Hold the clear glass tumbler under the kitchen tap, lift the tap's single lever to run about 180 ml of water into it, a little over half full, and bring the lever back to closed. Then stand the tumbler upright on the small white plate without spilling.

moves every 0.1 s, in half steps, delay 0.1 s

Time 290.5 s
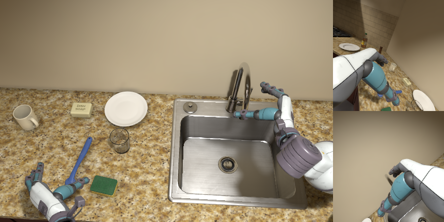C555 R563696404437542565570495571119t521486652i530630654m506630655e667747346 L417718354511556582596515477119t521513652i530370654m506370654e394772231

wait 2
R500500500e505492495
Re510490492
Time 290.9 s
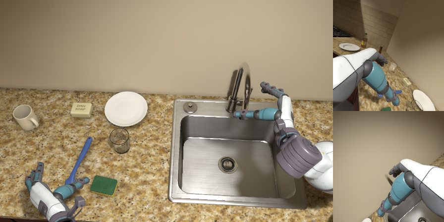C555 R563696404437542565570495571119t521486652i530630654m506630655e668746346 L417718354511556582596515477119t521513652i530370654m506370654e394772231

hold
Re510490492
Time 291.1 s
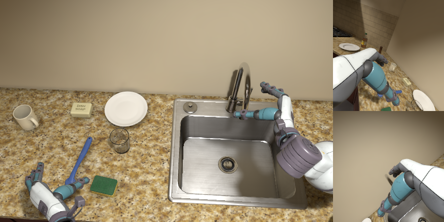C555 R563697404437542565570495571119t521486652i530630654m506630655e669746345 L417718354511556582596515477119t521513652i530370654m506370654e394772231

hold
Re506486493
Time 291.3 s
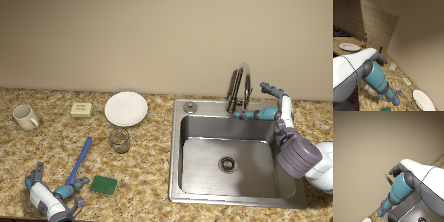C555 R563697404437542565570496571119t521486652i530630654m506630655e669744345 L417718354511556582596515477119t521513652i530370654m506370654e394772231

hold
Re508486492
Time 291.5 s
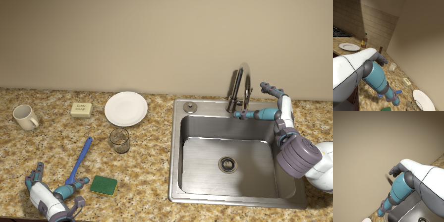C555 R563696404437542565570496571119t521486652i530630654m506630655e670743344 L417718354511556582596515477119t521513652i530370654m506370654e394772230

hold
Re508486492
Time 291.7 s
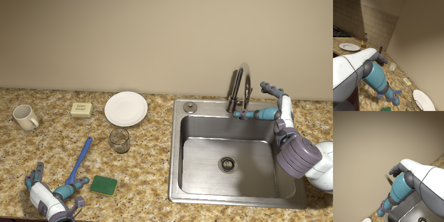C555 R563697404437542565570495571119t521486652i530630654m506630655e671742343 L417719354511556582596515477119t521513652i530370654m506370654e394773231

hold
hold
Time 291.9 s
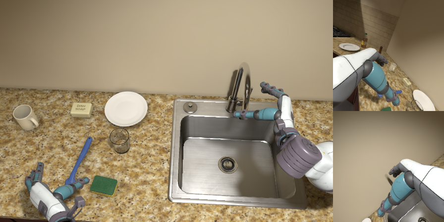C555 R563696404437542565570495571119t521486652i530630654m506630655e672741343 L417718354511556582596515477119t521513652i530370654m506370654e394772231

Re505494495
hold
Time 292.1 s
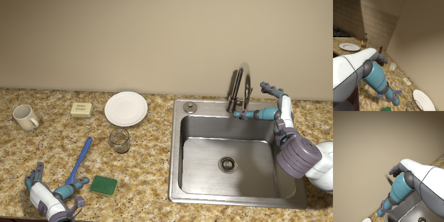C555 R563696404437542565570495571119t521486652i530630654m506630655e672741342 L417718354511556582596515478119t521513652i530370654m506370654e394772231

hold
hold
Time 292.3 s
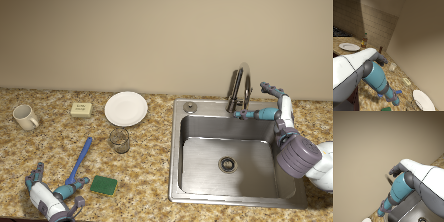C555 R563697404437542565570496571119t521486652i530630654m506630655e672740342 L417718354511556582596515477119t521513652i530370654m506370654e394772231

hold
R507506504499498498500t500501500i500499500m500499500 L503506505
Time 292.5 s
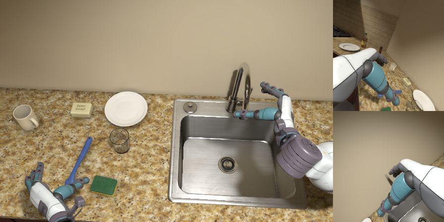C555 R563696404437542565570495571119t521486652i530630654m506630655e672740342 L417718354511556582596515477119t521513652i530370654m506370654e394772231

R518512509497496497500t500504501i500496501m500496500 L503512511500502498500
R535522517495494495500t500507501i500493501m500493500 L507520520500506498500
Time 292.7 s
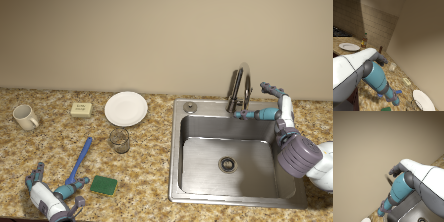C555 R565698404436544564569495572119t521488652i530628654m506629654e673742341 L417720355511556582596514477119t521513652i530370654m506370654e394773231

R548530524494492490500t500509501i500491501m500490500 L510528527501508496500
R562544532491490487500t500510500i500490500m500489500 L512538536501510496500
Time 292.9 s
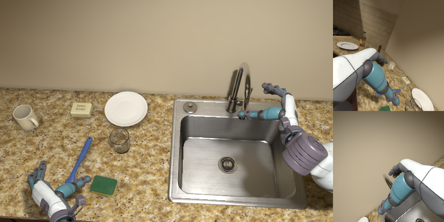C555 R570701407436547561567495574109t522494653i530622655m506623654e675748338 L418722357514556582596513474119t521513652i530370654m506370654e395775232

R573552539489488487500t500511500i500490500m500489500e522574452 L514548545501512494500
R577558546489488487500t500511500i500490500m500489500e524568446 L516556553501514494500
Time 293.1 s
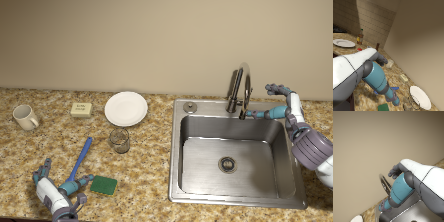C555 R579708412436554555562495578092t522502653i530614655m506614654e677756333 L420728363520555581594511469119t521513652i530370654m506370654e397779232

R576562552489488485500t500511500i500490500m500489500 L519562558501514494500
R568566558489486485500t500511500i500489500m500489500 L518562560501512494500e521534514
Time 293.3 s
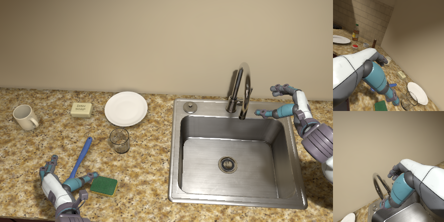C555 R585713415437558551559494580082t522507653i530609655m506609654e679762328 L422733368524555580593510465119t521513652i530370654m506370654e399782234

R560570564489486487500t500511500i500490500m500489500 L518566560501512494500e522536512
R551572570489488487500t500511500i500490500m500489500 L520564561503512495500e523534514
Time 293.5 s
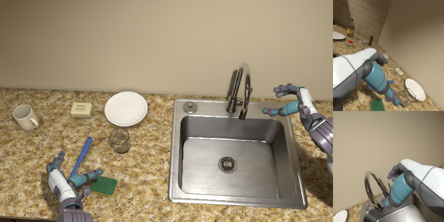C555 R593722424437565543553496584065t522515653i530601655m506601655e680766324 L425741376530554579591508460119t521513652i530370654m506370654e401786235

R543570575489488485500t500510500i500489500m500489500 L520564561504512493500
R532570578489488485500t500509500i500489500m500489500 L518564560501512494500
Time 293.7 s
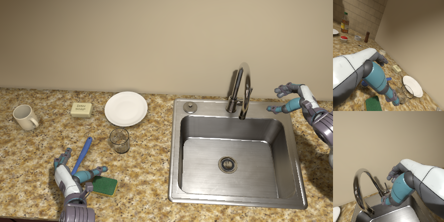C555 R596728429438569539550496586055t522520653i530596655m506595655e680766323 L426746380533552578590506457119t521513652i530370654m506370654e404789237

R523570584489488485500t500509500i500489500m500489500 L520566561501514494500
R511570587489490485500t500509500i500494500m500495500 L518566560501512494500e524526518
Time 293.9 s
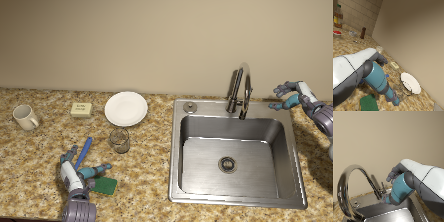C555 R599736437440573533546497589043t522525653i530589655m506588655e680765324 L429753387538552576588505453119t521513652i530370654m506370654e407792239

R503570589491490485500t500508500i500495500m500495500 L518564560504512493500e524522518
R495566587493490488500t500503499i500494499m500497499 L515558555503512495500
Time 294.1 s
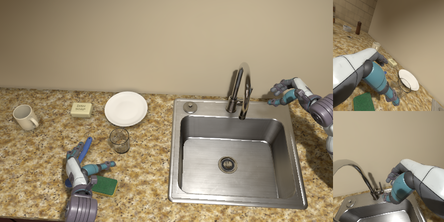C555 R600743446443578527542499591035t522530653i530586655m506586655e680761327 L431760393543550575586503449119t521514652i530370654m506370654e409795241

R490562582492492490500t500499500i500498500m500499500 L515552549501512494500
R491552572496494493500t500501500m500499500 L513542540501510494500
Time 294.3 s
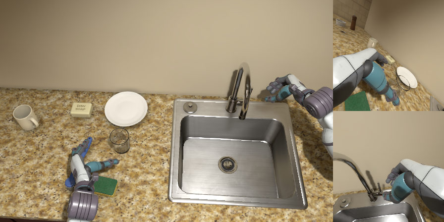C555 R599750455445580523538500592031t522531653i530582654m506584654e678756331 L433765398547549573583502445119t521514652i530370654m506370654e412796243

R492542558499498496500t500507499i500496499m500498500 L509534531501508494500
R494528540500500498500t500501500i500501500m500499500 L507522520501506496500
